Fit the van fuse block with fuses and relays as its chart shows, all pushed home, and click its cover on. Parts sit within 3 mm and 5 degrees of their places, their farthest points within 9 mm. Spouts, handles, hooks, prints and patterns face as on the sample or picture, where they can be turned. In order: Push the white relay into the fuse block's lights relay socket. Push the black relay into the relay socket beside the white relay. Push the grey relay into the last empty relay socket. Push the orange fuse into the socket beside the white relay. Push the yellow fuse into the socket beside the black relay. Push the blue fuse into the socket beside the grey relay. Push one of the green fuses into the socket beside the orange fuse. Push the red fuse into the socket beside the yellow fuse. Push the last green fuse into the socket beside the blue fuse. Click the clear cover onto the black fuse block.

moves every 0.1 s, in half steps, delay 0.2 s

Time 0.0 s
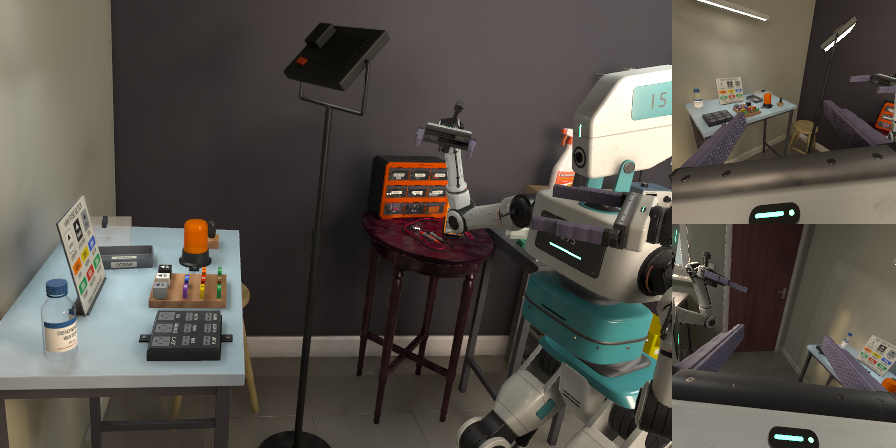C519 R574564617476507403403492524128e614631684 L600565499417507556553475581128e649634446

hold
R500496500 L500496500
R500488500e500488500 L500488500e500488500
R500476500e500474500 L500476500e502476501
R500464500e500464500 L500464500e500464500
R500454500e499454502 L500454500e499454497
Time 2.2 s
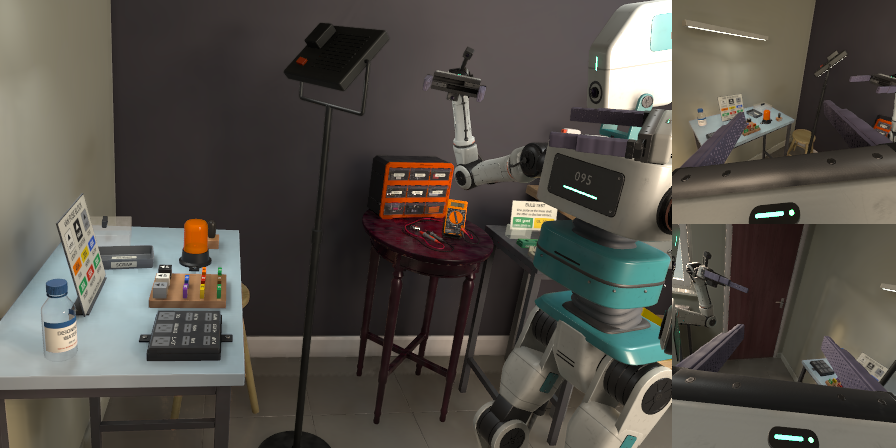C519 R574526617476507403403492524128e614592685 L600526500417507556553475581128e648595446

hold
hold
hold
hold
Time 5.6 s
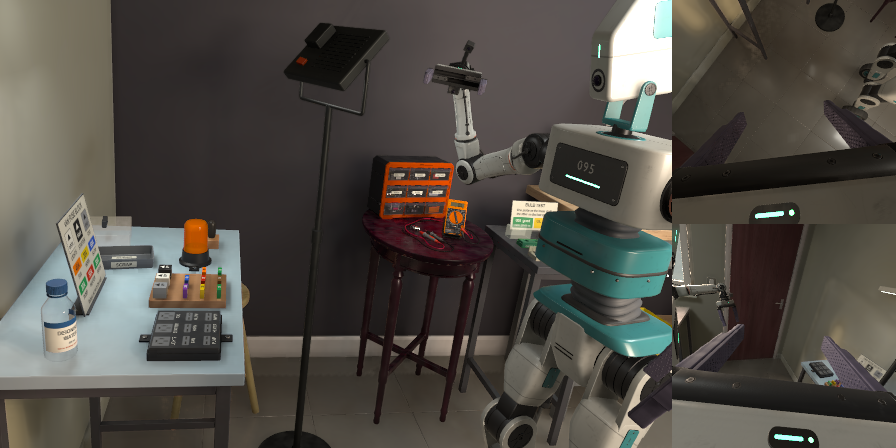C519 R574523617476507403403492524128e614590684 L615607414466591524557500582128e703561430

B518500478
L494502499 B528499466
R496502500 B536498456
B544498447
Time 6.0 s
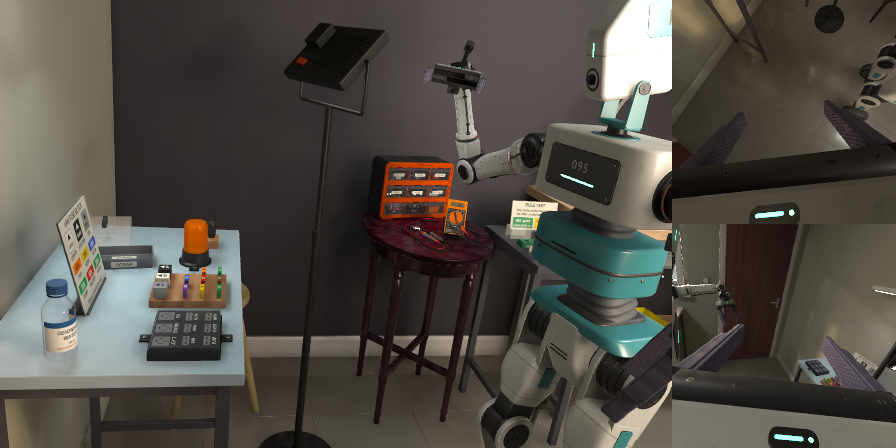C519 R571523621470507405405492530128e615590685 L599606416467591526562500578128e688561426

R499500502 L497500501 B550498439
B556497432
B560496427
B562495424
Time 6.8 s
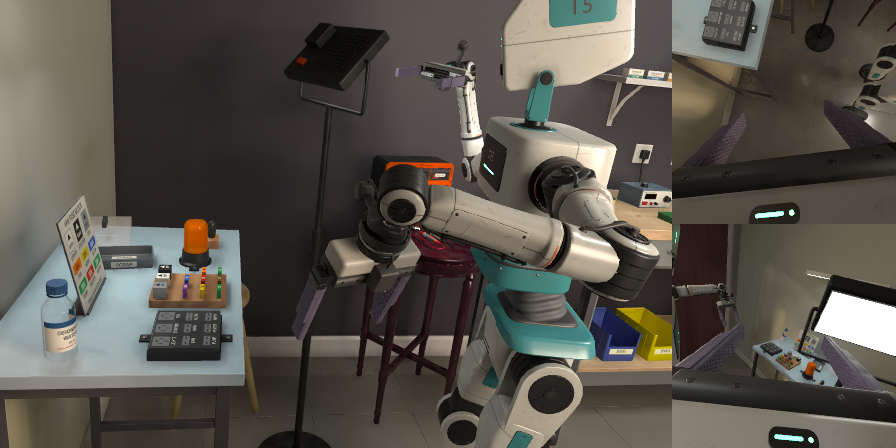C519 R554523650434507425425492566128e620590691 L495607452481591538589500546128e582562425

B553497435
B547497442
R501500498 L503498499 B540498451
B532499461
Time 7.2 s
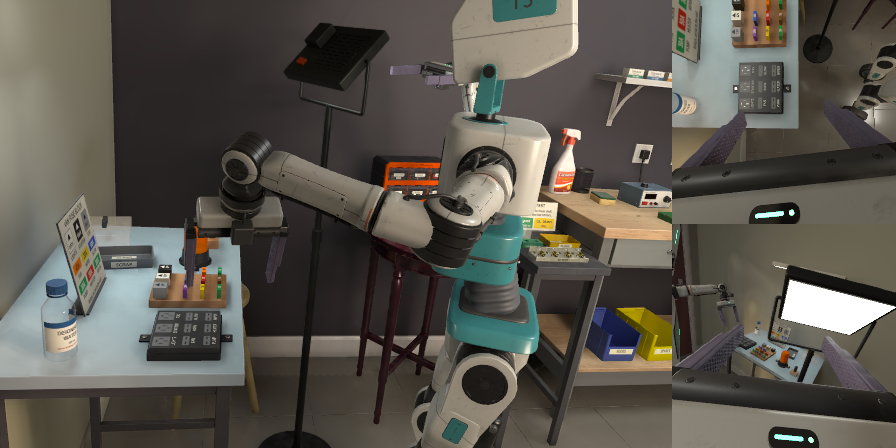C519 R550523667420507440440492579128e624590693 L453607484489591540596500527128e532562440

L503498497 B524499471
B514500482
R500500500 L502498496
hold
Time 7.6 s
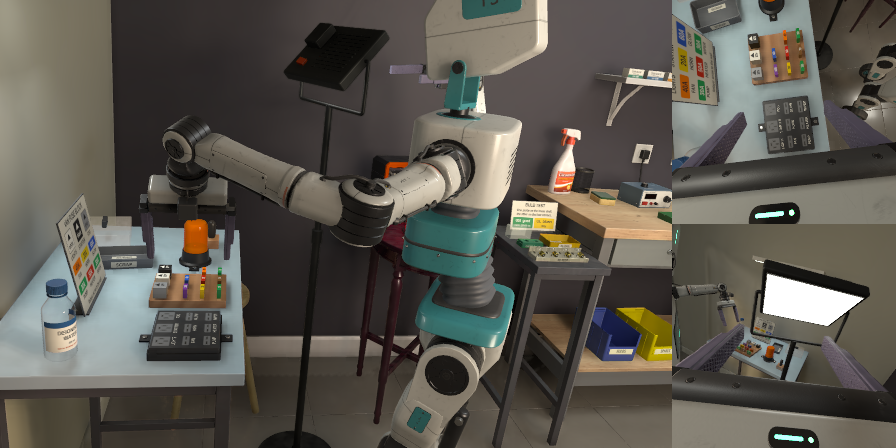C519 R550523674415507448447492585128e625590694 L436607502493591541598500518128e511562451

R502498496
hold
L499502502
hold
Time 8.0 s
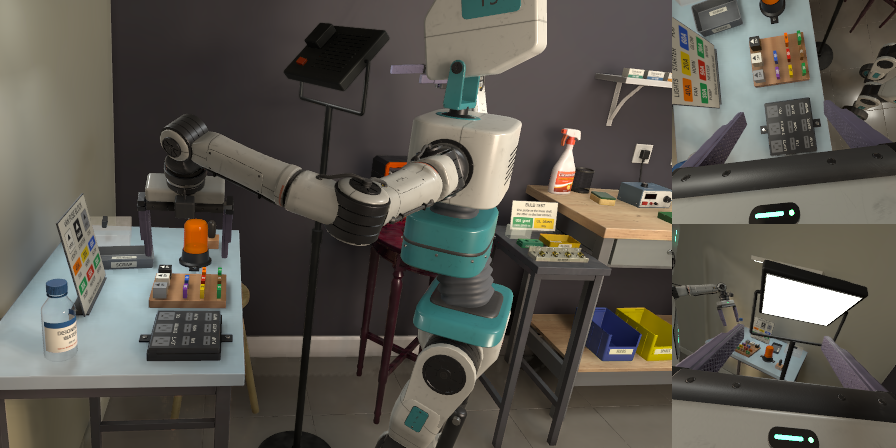C519 R550523674415507448447492585128e626590694 L436606501492591541598500518128e511562450

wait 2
L499500502500500500460
L493504510500500500460
L485508524500500500460
L473514547
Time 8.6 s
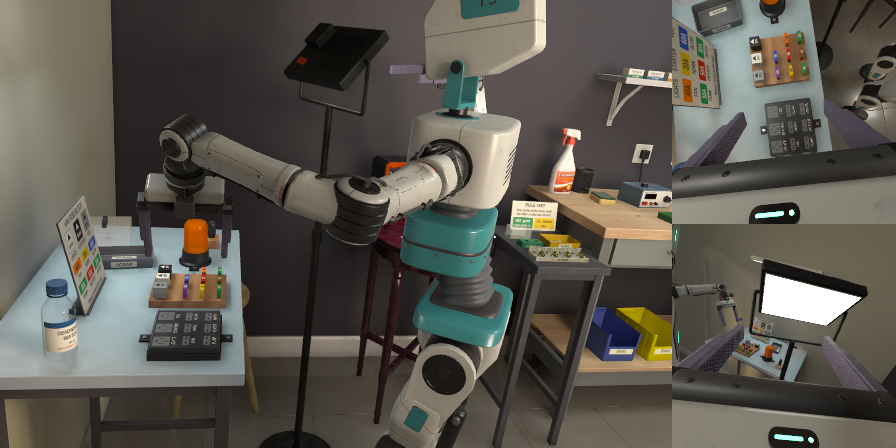C519 R550523674415507448447492585128e625590694 L436607501492591541598500518128e511562451

L460518566
L452522580502500501500
L449526587
L448526589
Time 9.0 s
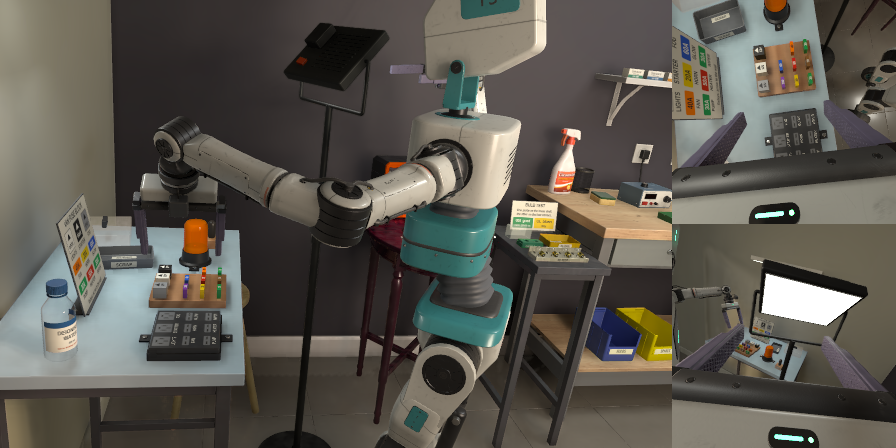C519 R550523674415507448447492585128e625590694 L429610512493591542598499518128e500567459

L449526587501500503460
L454532580501500503460
L460536566502500501464
L476534540
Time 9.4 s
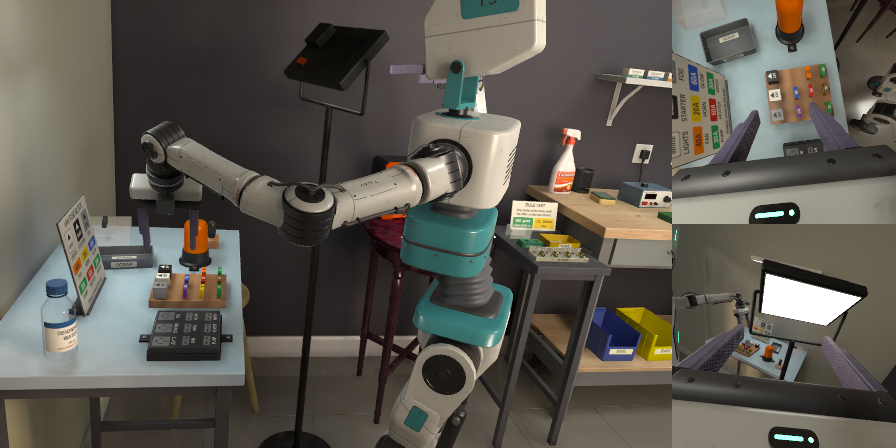C519 R550523674415507448447492585128e625590694 L419616532493590543598500518064e489572473

L489528515
L497516503
hold
hold
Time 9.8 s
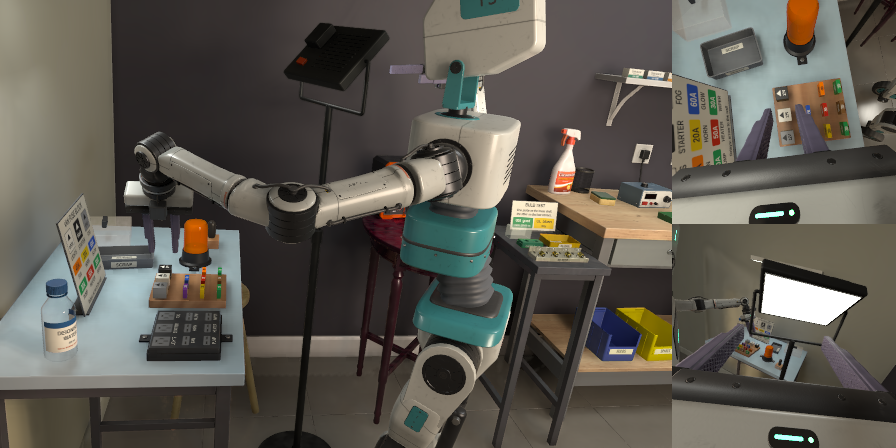C519 R550523674415507448447492585128e625590694 L414623539493590543598499518037e486574478

hold
L498518504
L497538507
L498556506
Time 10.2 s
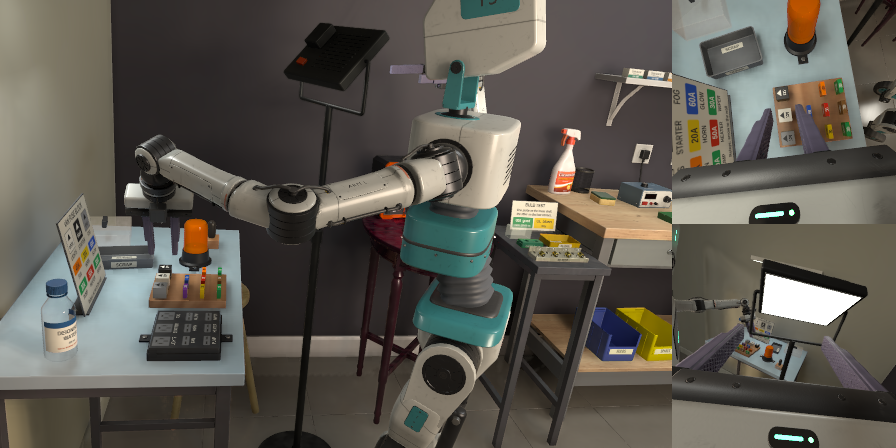C519 R550523674415507448447492585128e625590694 L414624539492590543598500518037e486575478

L499564502
L500562500
L500552500
L500534500
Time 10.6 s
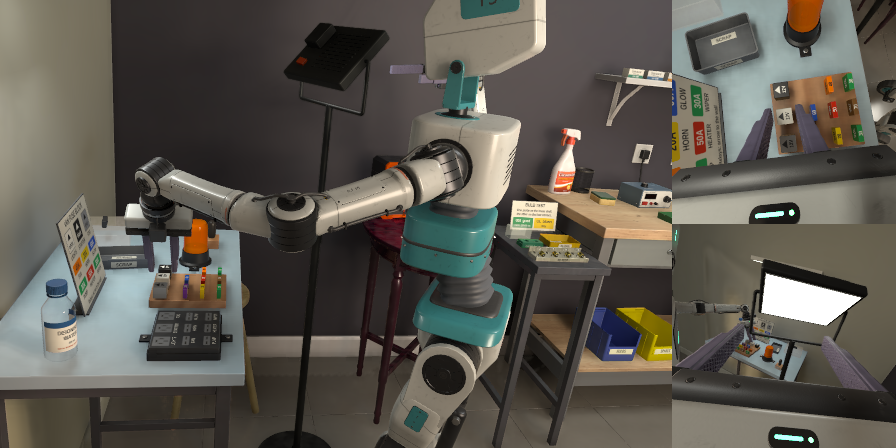C519 R550523674415507448447492585128e625590694 L414637540493590543598499518037e487579480

L500518500
hold
L500502500
L500500500500500500462
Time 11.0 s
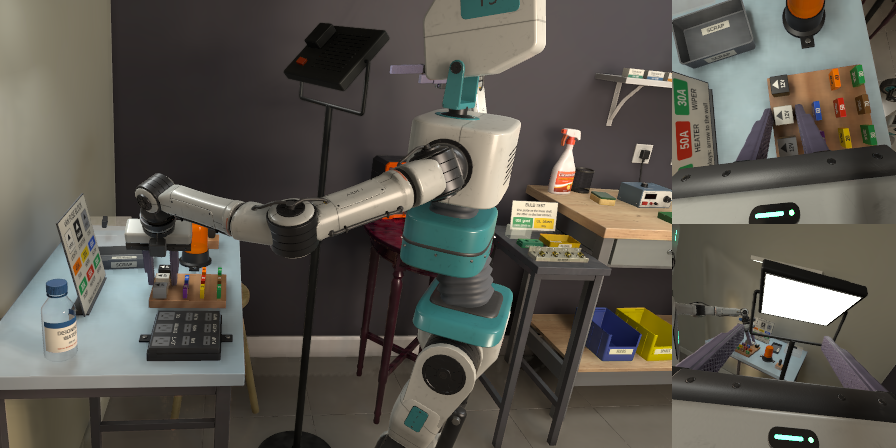C519 R550523674415507448447492585128e625590694 L414642540493590543598500518037e487581480

hold
hold
hold
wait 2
L500498500
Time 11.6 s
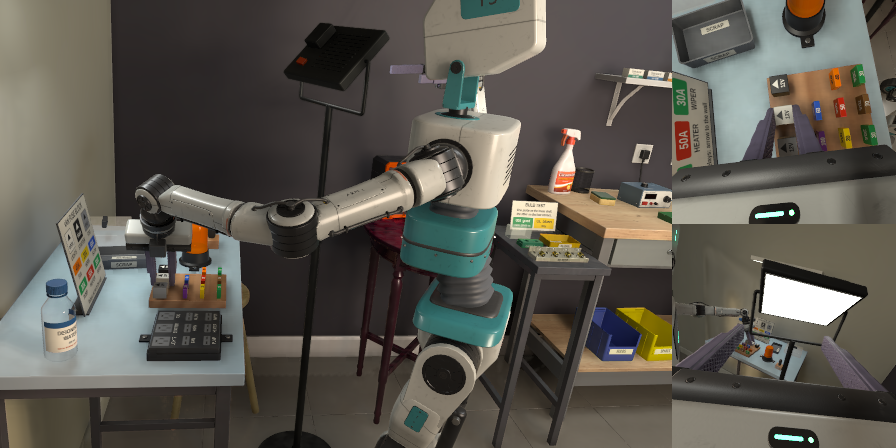C519 R550523674415507448447492585128e625590694 L414642540493590543598500518027e487581480

L500488500
L500474500
L500454500
L501438494
L510444463
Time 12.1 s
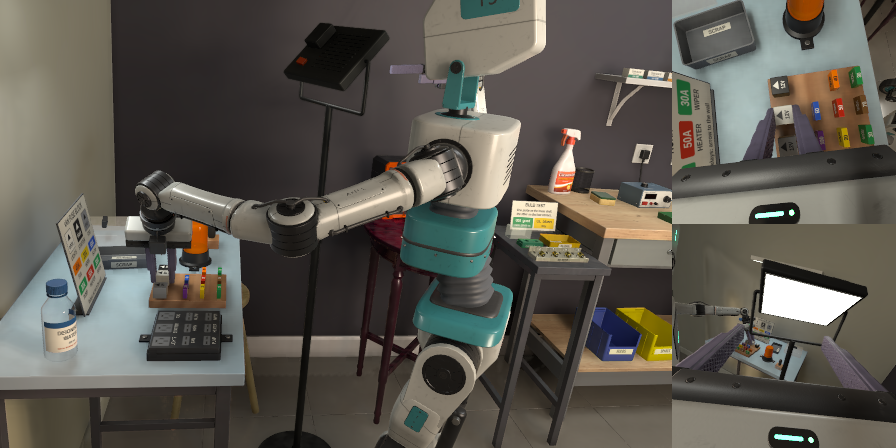C519 R550523674415507448447492585128e625590694 L414638540493590543598500518027e487579479

L521460431
L526480411
L527494403
L530500402
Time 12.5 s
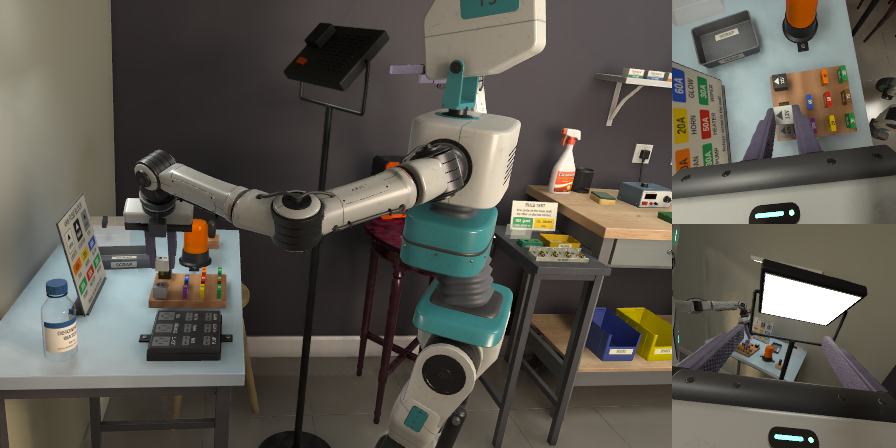C519 R550523674415507448447492585128e625590694 L416628530492590543598500518027e492575470

L530500402
L528500401500500500500
L528500401
L528502401
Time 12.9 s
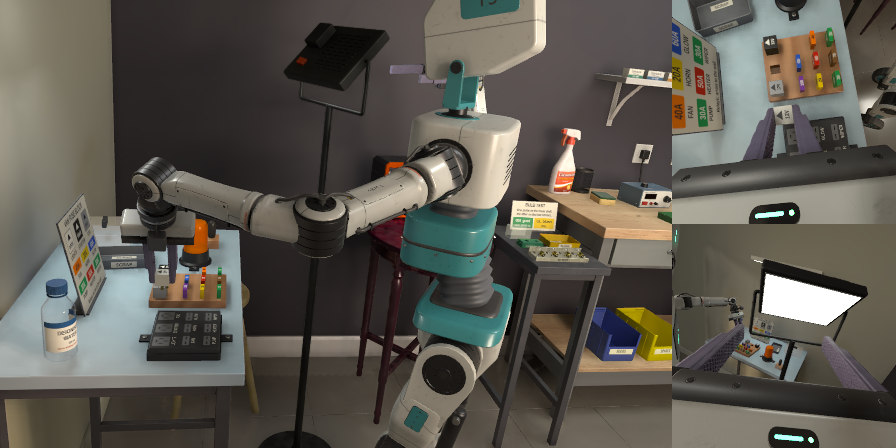C519 R550523674415507448447492585128e625590694 L423627508492590543598500518027e502571459

L529504404
L524516415
L518528434
L511534465
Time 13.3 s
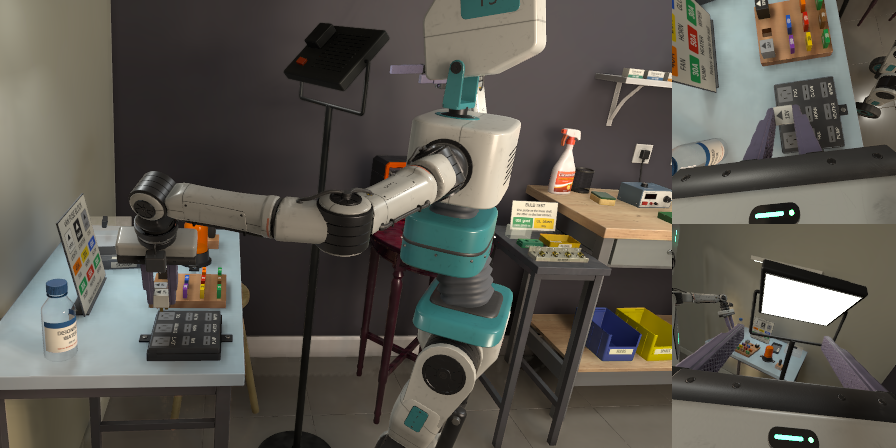C519 R550523674415507448447492585128e625590694 L429628487492590544598500518027e509567452

L505530489
L501518498
hold
hold
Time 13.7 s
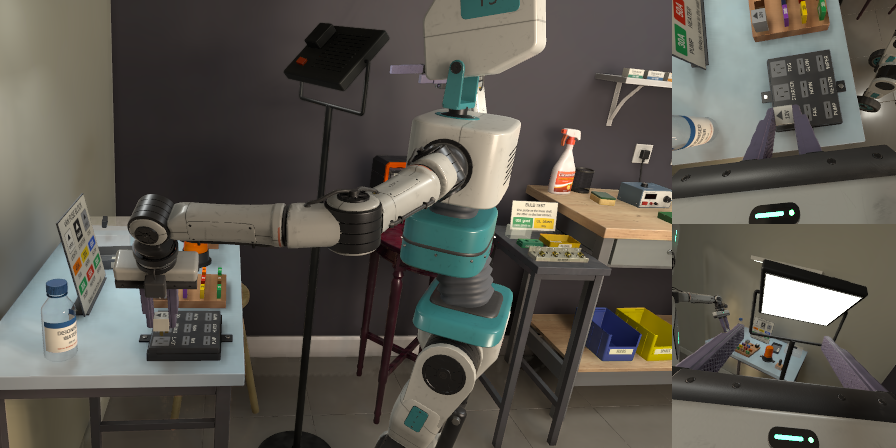C519 R550523674415507448447492585128e625590694 L430635480492590543598500518027e510567451

hold
L499508502
L499518502
L500522500
L500520500
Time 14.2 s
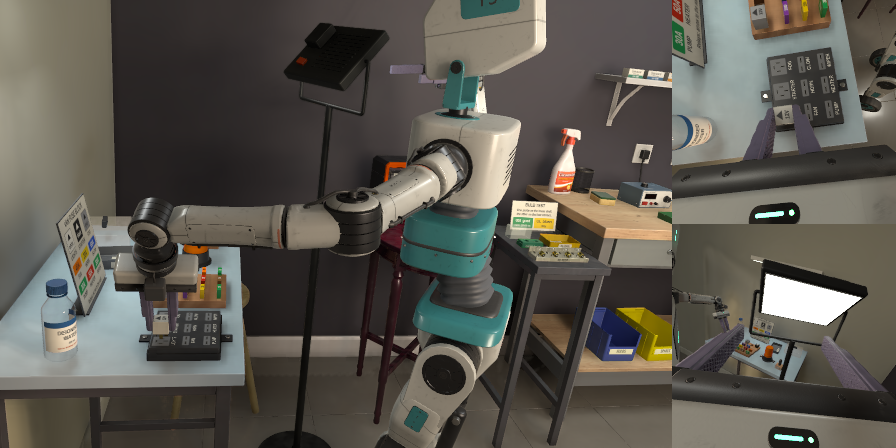C519 R550523674415507448447492585128e625590694 L430636480492590543598500518027e510568452

L500520500
L500524500
L500532500
L500540500
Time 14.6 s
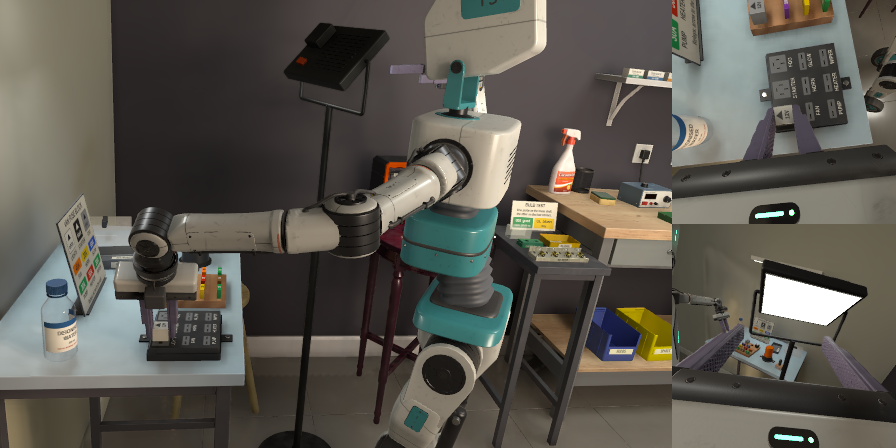C519 R550523674415507448447492585128e625590694 L430639480491589544598501518027e510568452

L502548501
L502556501
hold
L502544501
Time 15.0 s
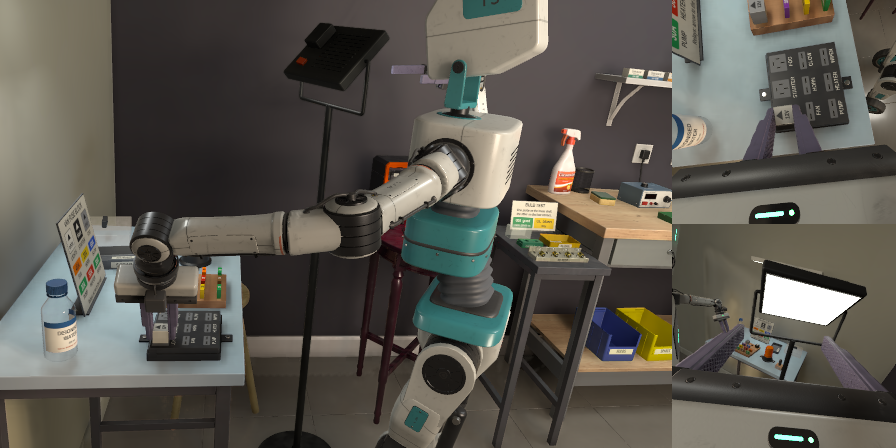C519 R551523674415507448447492585128e625590694 L430640480490589545598501518027e510569452

L500524500
L499504502
L499500502
L499498502
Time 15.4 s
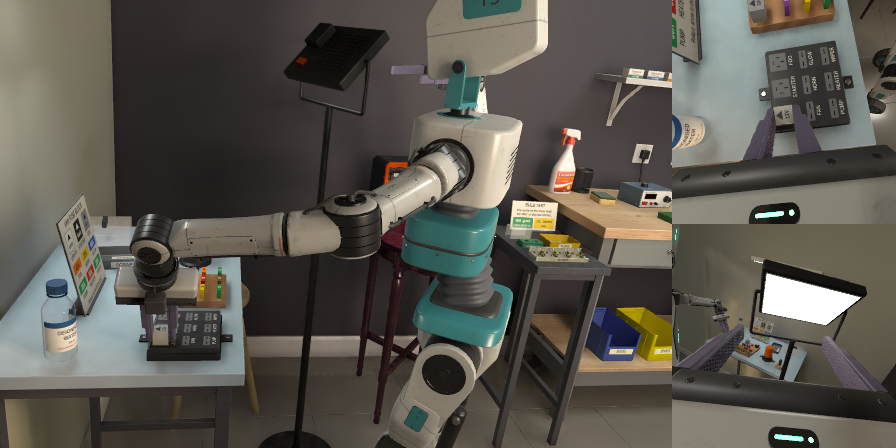C519 R550523674415507448447492585128e625590694 L430641480492589544598500518027e510569452

hold
hold
L500498500500500500512
hold
hold
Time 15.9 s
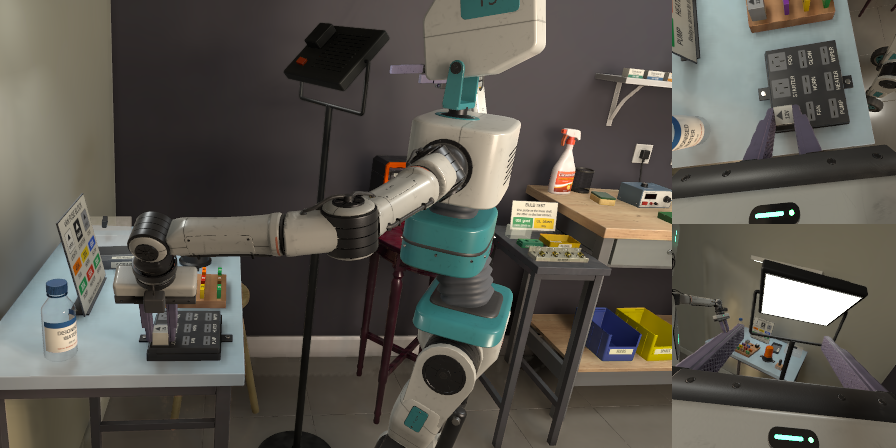C519 R550523674415507448447492585128e625589694 L430641480492590543598500518027e510569452

hold
hold
hold
L500498500
L500488500
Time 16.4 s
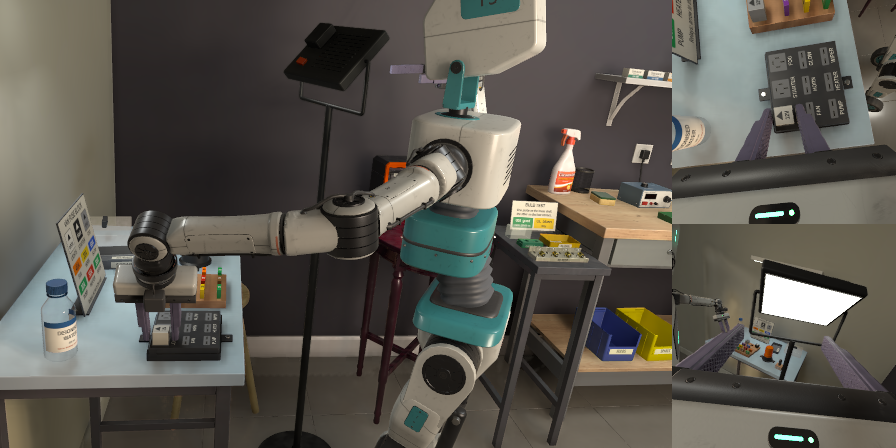C519 R550523674415507448447492585128e625589694 L430640480492590543598500518039e510569452

L501472503
L497452516
L490442537
L482460566
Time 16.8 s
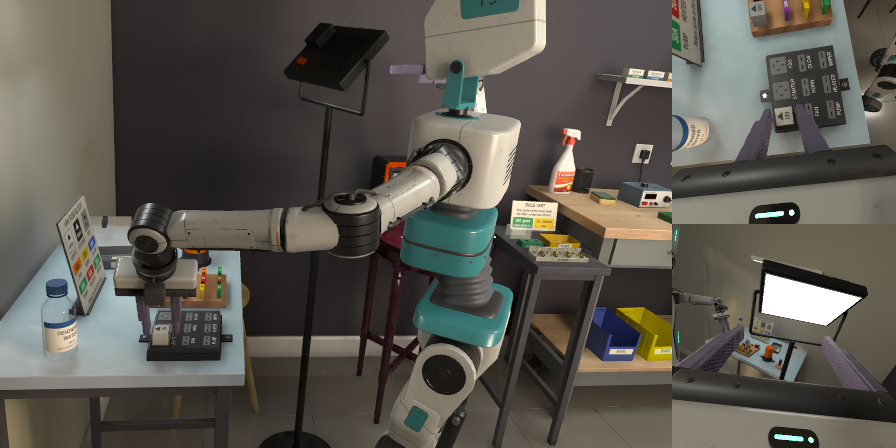C519 R550523674415507448447492585128e625590694 L430634482492590543598500518039e510567452

L475486594
L472500605e465520531
L471500607e461516535
L472500605
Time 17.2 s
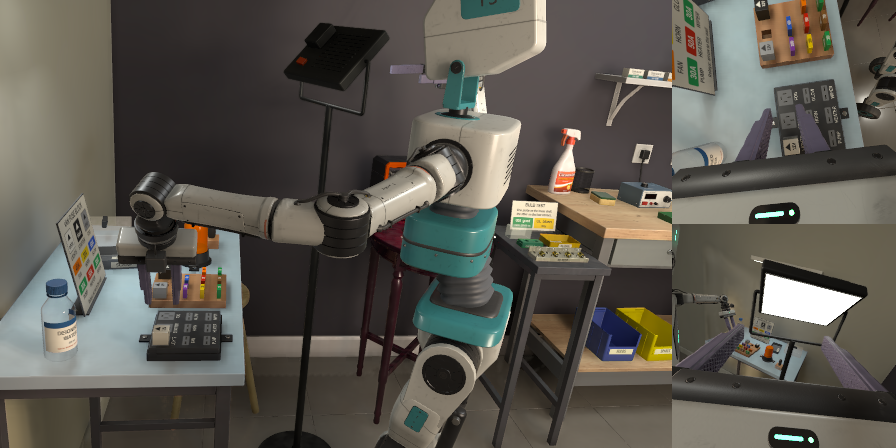C519 R550523674415507448447492585128e625589694 L425629500493590543598500518039e504570456

L472500605502500501500
L472500605
L472500605
L472500605
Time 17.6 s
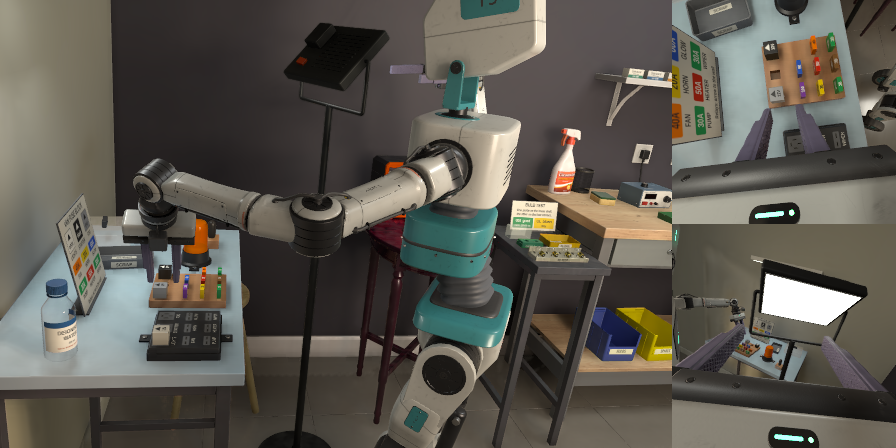C519 R550523674415507448447492585128e625590694 L419629523492590544598500518039e494574467

L471502603
L474508595
L478516580
L487522551
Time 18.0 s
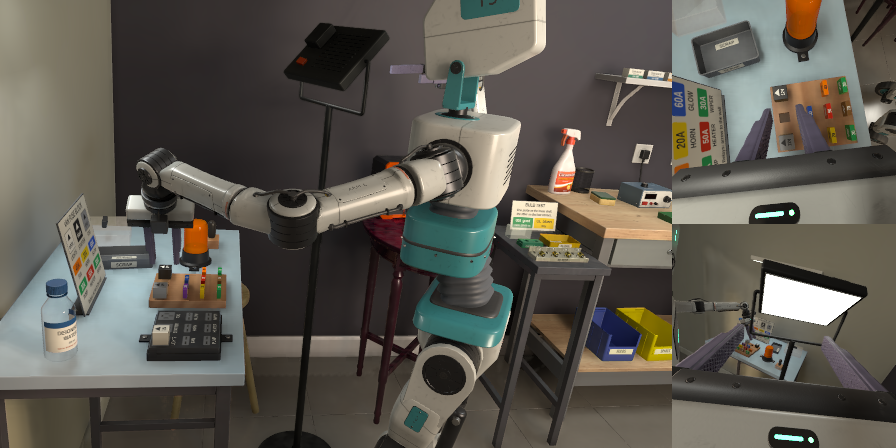C519 R550523674415507448447492585128e625590694 L413630545493590544598499518039e485577482

L493526521
L498518504
L500506500
hold
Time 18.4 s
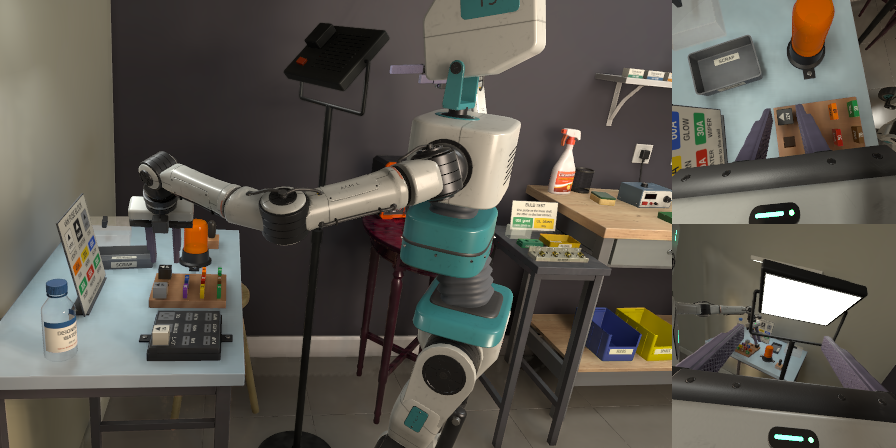C519 R550523674415507448447492585128e625590694 L411634552492590544598500518039e483579487

hold
L501508498
L501516498
L501524498
L500526500
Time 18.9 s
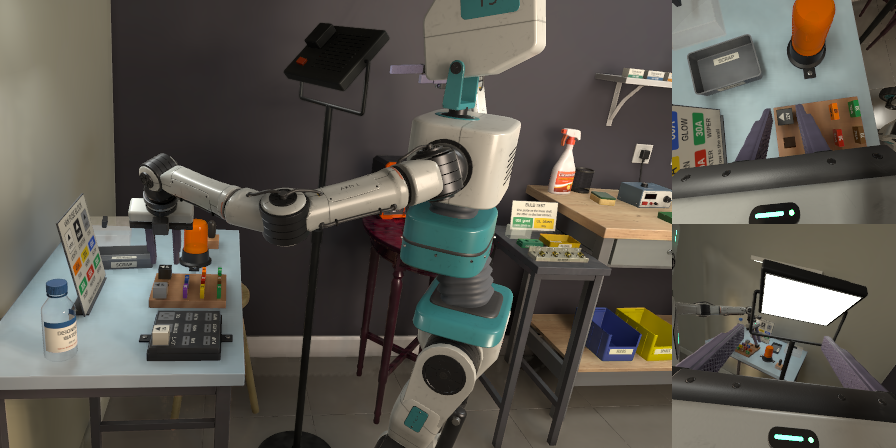C519 R550523674415507448447492585128e625590694 L411635552492590544598500518039e483579487

L500524500
L500522500
L500514500
L500506500
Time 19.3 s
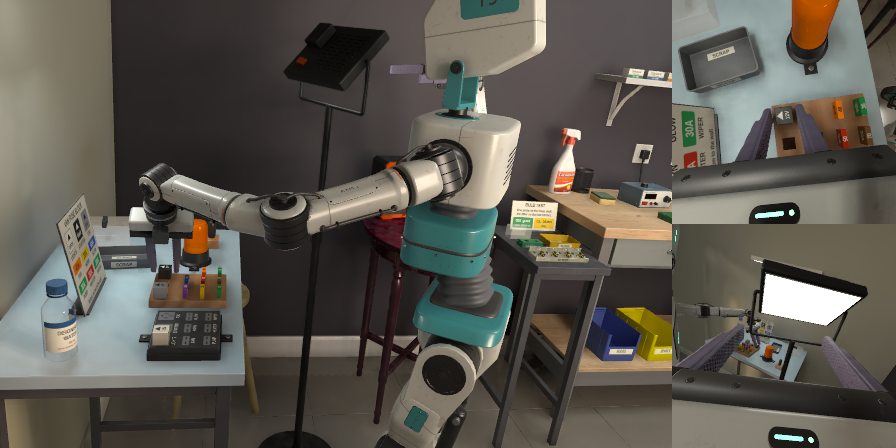C519 R550523674415507448447492585128e625590694 L411641552492589544598500518039e483581488

L500502500
hold
L498500499500500500461
hold
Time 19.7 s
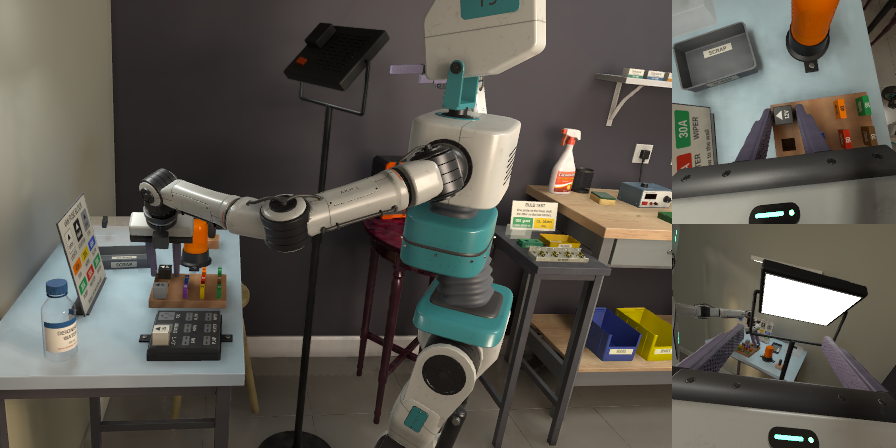C519 R550523674415507448447492585128e625590694 L411642552492589544598500518039e483582488

hold
hold
hold
hold
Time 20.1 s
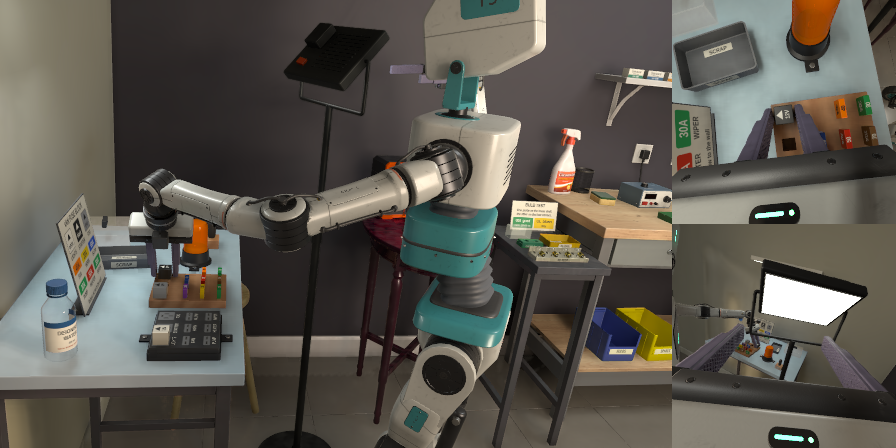C519 R550523674415507448447492585128e625590694 L411642552492590544598500518027e483582488

L500498500
L500488500
L500474500
L500452500
L503438493
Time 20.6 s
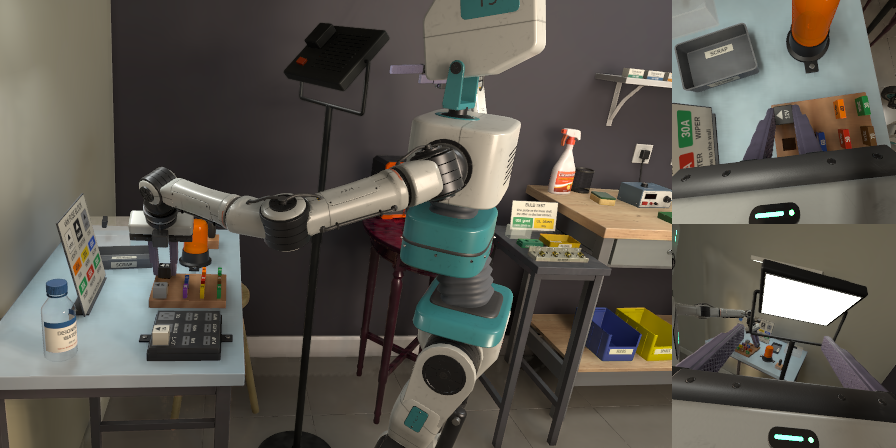C519 R550523674415507448447492585128e625590694 L411639552492589544598500518027e483581487

L512446462
L522464429
L527482409
L528494401
